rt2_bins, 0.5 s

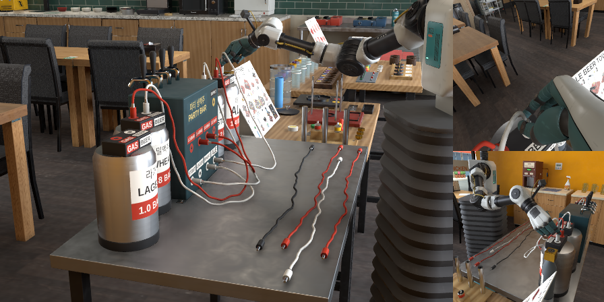R 547 -719 310, 70 12 -70, 18 -98 1, 0, tips 15 37 125, 17 55 126, 6 44 71, -10 40 63, -21 40 57. Base. Camera 726 1391 630, -9 -95 -30, -100 9 0

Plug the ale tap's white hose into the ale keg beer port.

0 129 129 125 128 128 128 255 128 130 127 128 126 128 128 128 124 128 128 125 128 129 125 128 128 128
